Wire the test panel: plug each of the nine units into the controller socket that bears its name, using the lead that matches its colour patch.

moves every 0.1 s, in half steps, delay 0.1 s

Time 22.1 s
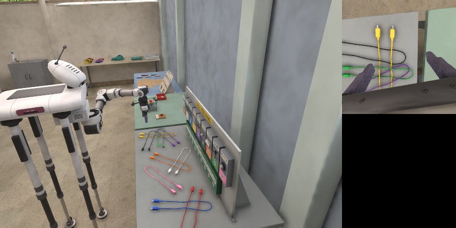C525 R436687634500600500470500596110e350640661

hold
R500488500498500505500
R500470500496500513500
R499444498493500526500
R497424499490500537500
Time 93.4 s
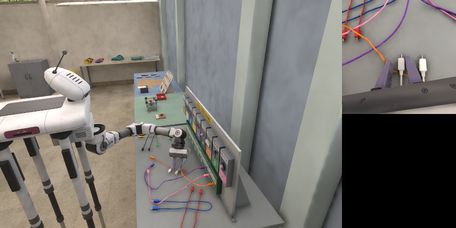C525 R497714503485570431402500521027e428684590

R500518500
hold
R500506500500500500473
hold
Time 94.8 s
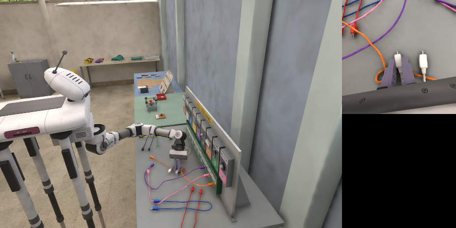C525 R497716504485571431402500521013e428684590

R505454513
R503466510
R500482504
R501492502
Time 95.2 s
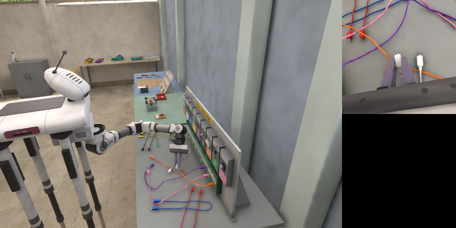C525 R498707506485571431402500521013e428680590

hold
hold
R480488497500498500500
R458474493500496500500
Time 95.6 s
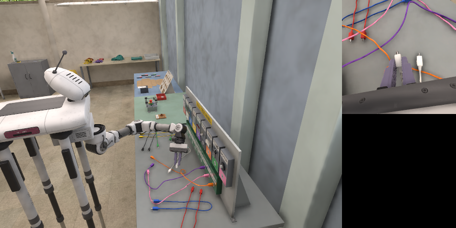C525 R498706506485571431402500521013e428679590

R437458497500494500500
R433446506500492500500
R444428531500492500500
R463416558498492501500
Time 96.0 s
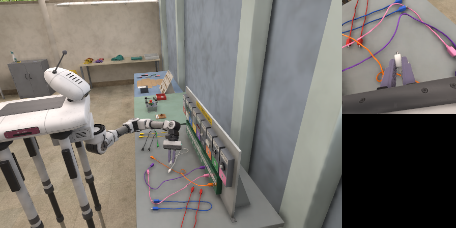C525 R487698506488571431401501517013e420677596

R487420592499484503500
R506436614499470503500
R518456630500454500500e411472533
R518474635500442500500
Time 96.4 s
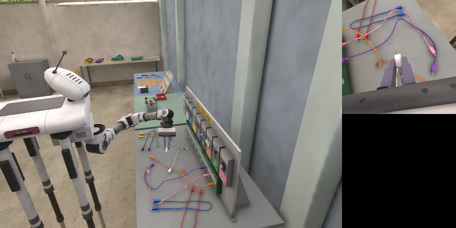C525 R483683523497571429400500504013e408670602

R518486635500434500500
R517494629500432500500
R519500623502432499500
R518506617502432499500
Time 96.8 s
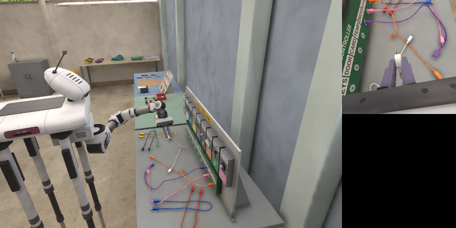C525 R486679550527570434408500461013e387667606

R516512613500432500500
R513518608500432500500
R513524599500432500500
R513532590502432499500
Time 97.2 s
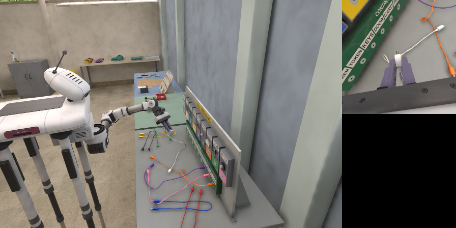C525 R489681573554571454436499423013e371665606

R511542582502432499500
R511552573502432499500
R519560567500432500500
R531564560500436500500
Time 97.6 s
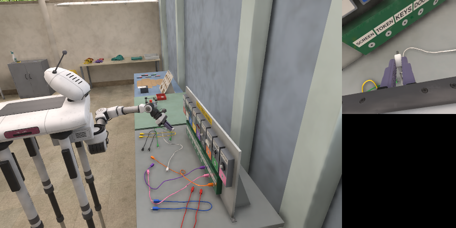C525 R492689590569571485479500402013e361658604

R550560548500452500500
R563550535500468500500
R561538522500482500500
R549526513
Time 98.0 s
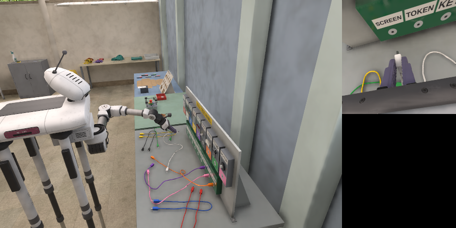C525 R501701601570571509514500401013e370653605

R530514505500496500500
hold
hold
hold
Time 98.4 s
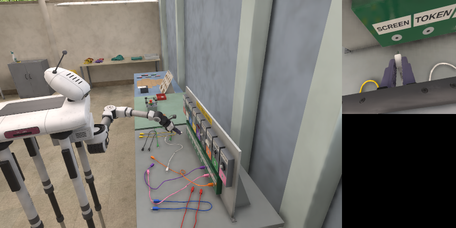C525 R508705603570571513518500402013e377655606

R516500501502502499500
R533500503502504499500e527498500
R538500503
R532500506499502498500
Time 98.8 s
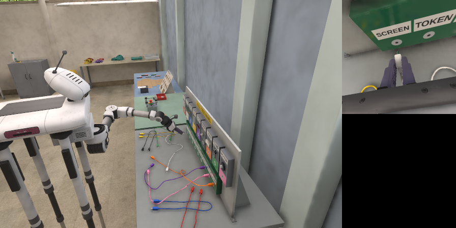C525 R512705603570570512516500401013e380655606

R530500505
R530500505
R530500502
R531500508
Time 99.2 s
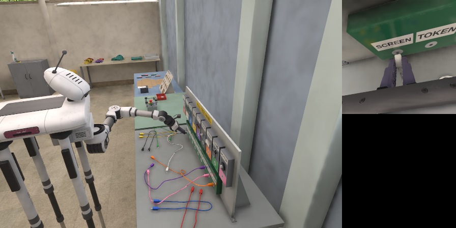C525 R517705604570570511515499401013e385656605

R524500508
hold
hold
R507500505
R498500501
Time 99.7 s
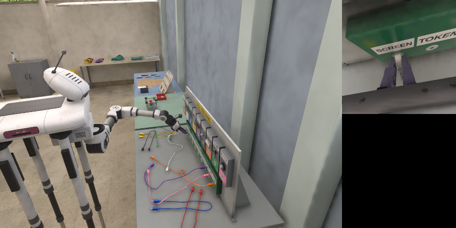C525 R518704604569571510516499401013e388656605

R496500500
hold
hold
R498498501500500500517
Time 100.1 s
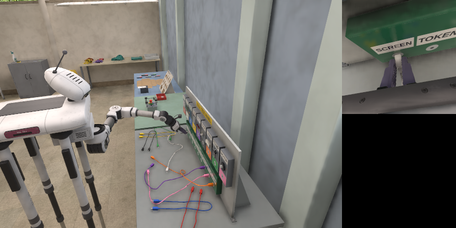C525 R518705604571570511516500401013e387656605

hold
hold
hold
hold
hold
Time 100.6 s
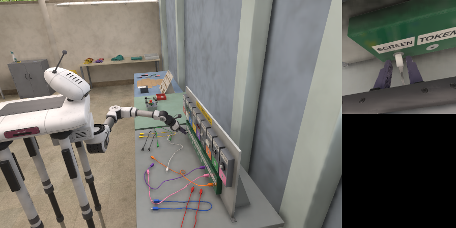C525 R518704604571570511516500401030e386656605

R497498499
R482484496500504500500
R462468493500508500508
R434458487500518500500
R412460478501530502511
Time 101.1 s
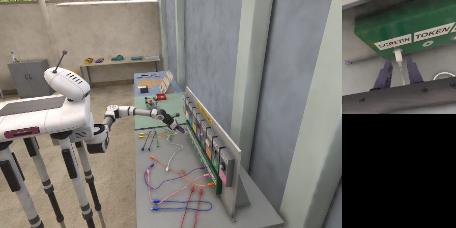C525 R513700603571570509512500401030e382654605

R411476476501548502500
R422492475500560500500
R435502475498568501500
R441502477498570501500
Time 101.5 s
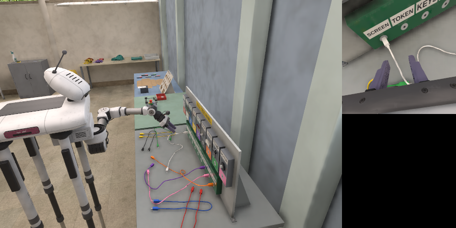C525 R496696598570570485479501402041e366659605

R443502478498570501500
R442502480498568501500
R441502479500568500500
R441502479500568500500
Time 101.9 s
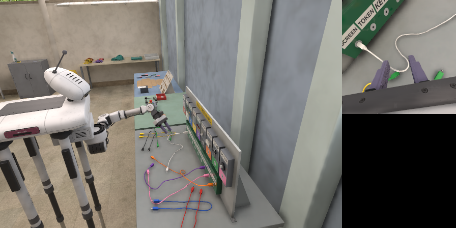C525 R484696594555570455436500423041e364671605

R441502479501570502500
R437504479499568503500
R428512474499564503500
R425522474500556500500
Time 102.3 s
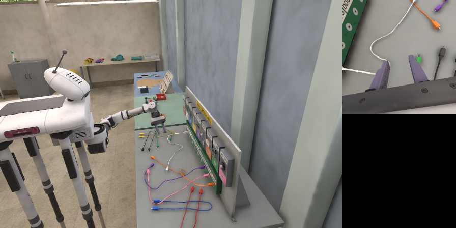C525 R472696589528571435408500460041e369675606

R448536478500540500500
R476542485501522502500
R495532491
hold
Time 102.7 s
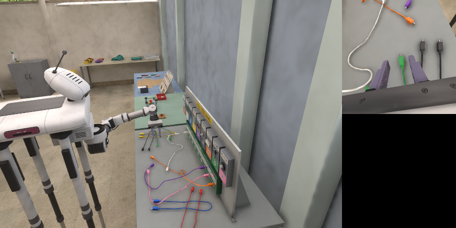C525 R463703585512571431401500483041e369679605

R500502500
hold
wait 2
R503520494500500500484
R506542486
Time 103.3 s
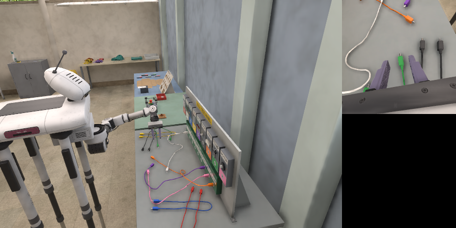C525 R463704585512571431401500483041e369680605

R506556481498502501500
R505554484
R505546488
R503538492
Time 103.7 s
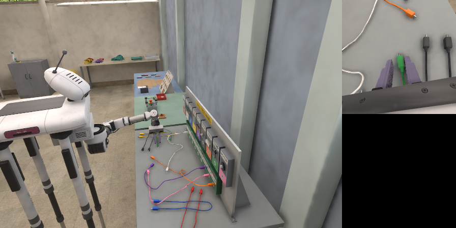C525 R464714582511571430401500484025e370685604

R500522496
hold
R499510498500500500475
hold
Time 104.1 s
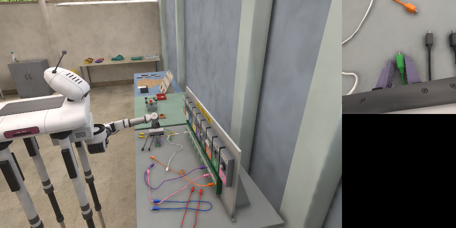C525 R464717581511570430401500484025e370688604

hold
R499510498503500501500
hold
hold
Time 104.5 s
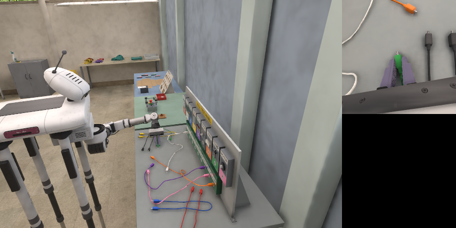C525 R464717581511570430401500484013e369688604

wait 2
R503488505
R502462512
R499432521500498500500
R498418526500494500500
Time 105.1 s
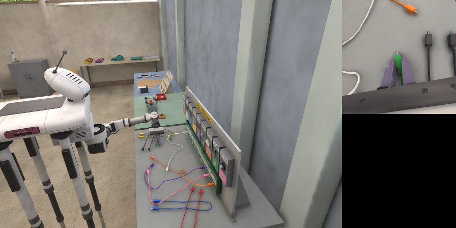C525 R464715582511571430401500484013e370686604

R503410537497488499500
R509408543497480499500e494448505
R514406549495472498500
R518404556495464498500
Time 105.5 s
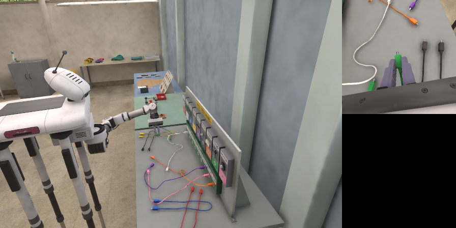C525 R465697589517570431403500476013e370677606

R521404561494460497500
R522404563494458497500
R522404563494458497500
R522404563496458497500
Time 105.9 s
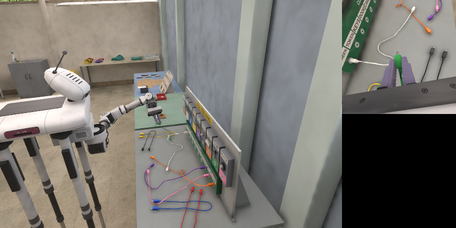C525 R469677601536567435413500451013e368667606

R523402560495460496500e495442494
R524400560495458494500
R526400559495458494500
R529400555494458492500
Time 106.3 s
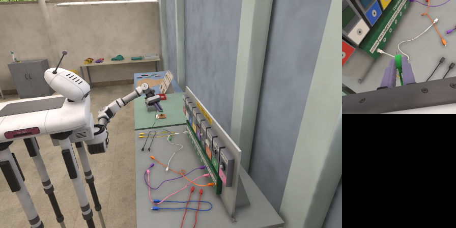C525 R473657614555563446430500428013e368656605

R534400552495458491500
R536398551494456489500
R538396548495456487500
R541396544495456487500
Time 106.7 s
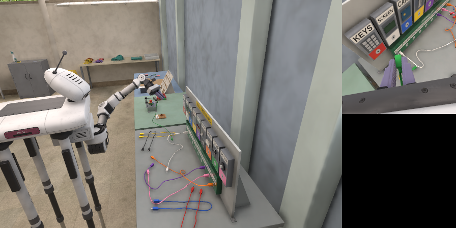C525 R479636625572558463455500411013e370645603

R544396540496458484500
R546394537496458484500
R544394533497460481500e515440476
R542390528499460480500e518450479
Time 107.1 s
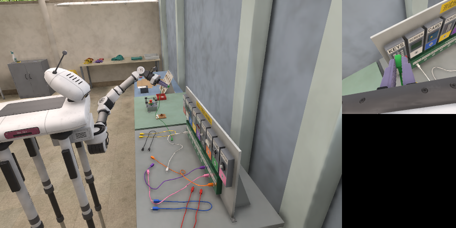C525 R488615634586549485483500401013e374634600

R534388523501464477500e525470487
R532388517501468477500e536484490
R527386513503470476500e541488492
R523382506504472473500e539482489
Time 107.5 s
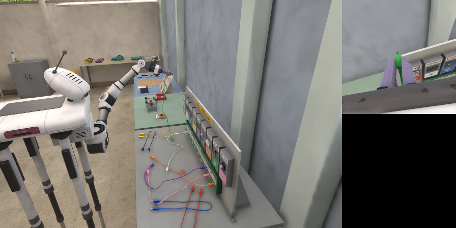C525 R495592639593536508508500400013e379626596

R517382502506476472500e538482487
R512382498506480472500e542482485
R508382494506482472500e544482484
R504388491508484473500e539480480
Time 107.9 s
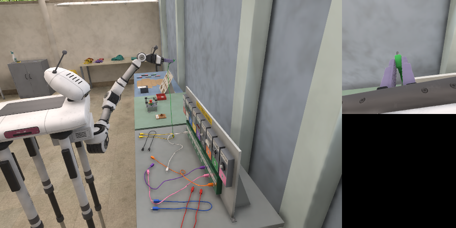C525 R499568639595518525525500403013e388623594

R503410492507488478500e534484482
R501436493505492484500e527490486
R503466496e516496492
hold
